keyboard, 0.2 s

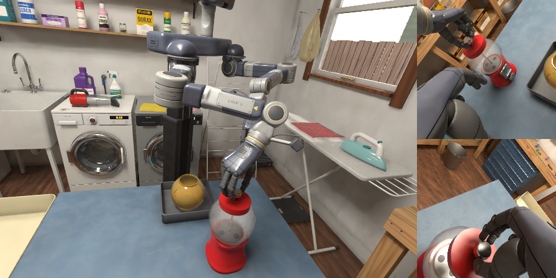R 114 380 470, 0 100 1, -80 0 -60, 29, tips 15 24 124, 24 68 125, 7 69 125, -10 40 66, -22 39 60. L 175 357 725, 0 100 0, 24 0 97, 96, tips 15 12 123, 24 -106 124, 6 -106 125, -10 -40 66, -21 -39 60. Base. Camera 1468, 4 43 90, 100 -9 0

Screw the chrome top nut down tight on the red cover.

R> s1 q1 x5 thumb 0 2 0 index 0 -3 0 middle 0 -3 0
